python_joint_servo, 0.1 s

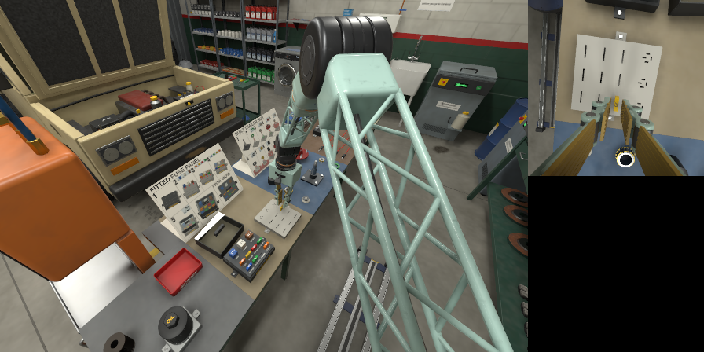R joints -43 57 89 0 34 43, 660 597 77, 0 0 -100, -1 100 0, 21. Torso joints 295. Camera 47 260 871, 60 44 -67, 59 -80 0
arm.servo_j([-0.759, 0.992, 1.558, -0.003, 0.592, 0.754])
arm.gripper.move(0.021)
torso.move(0.295)

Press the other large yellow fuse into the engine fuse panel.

arm.servo_j([-0.759, 1.002, 1.553, -0.003, 0.586, 0.754])
